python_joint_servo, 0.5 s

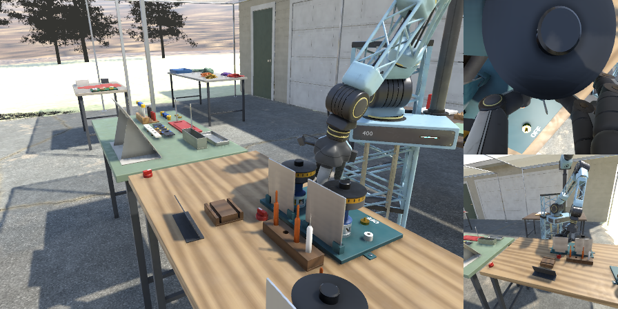R joints -21 35 -43 125 20 33 151, 534 -187 940, -11 -19 -98, -99 12 8, 6, tips 0 -16 173, 30 95 176, 0 13 176, -30 108 170. Torso joints 533. Base. Camera 1430 -121 1362, -88 -34 -33, -36 93 -3
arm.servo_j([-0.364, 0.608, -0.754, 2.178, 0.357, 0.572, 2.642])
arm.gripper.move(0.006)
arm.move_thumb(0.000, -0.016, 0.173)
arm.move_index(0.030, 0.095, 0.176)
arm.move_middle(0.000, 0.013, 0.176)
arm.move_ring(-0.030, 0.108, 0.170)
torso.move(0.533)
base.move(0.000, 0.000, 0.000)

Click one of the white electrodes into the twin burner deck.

arm.servo_j([-0.381, 0.591, -0.773, 2.179, 0.344, 0.588, 2.649])
arm.gripper.move(0.015)
arm.move_thumb(0.000, -0.021, 0.173)
arm.move_index(0.030, 0.095, 0.177)
arm.move_middle(0.000, 0.018, 0.176)
